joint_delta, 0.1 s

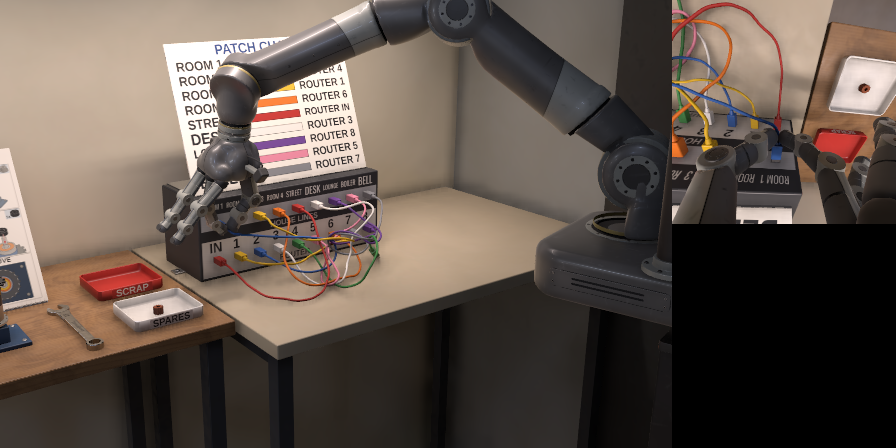R joints -18 46 14 69 -37 67 -60, 726 294 128, 21 -1 -98, 20 98 4, 0, tips 0 -21 175, 30 117 164, 0 2 177, -30 111 168. Torso joints 773. Base. Camera -401 1374 604, 59 -75 -29, -78 -62 0

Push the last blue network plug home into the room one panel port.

R501510499482498507491501t500533483i500492506m500454464r500499501 B500500500
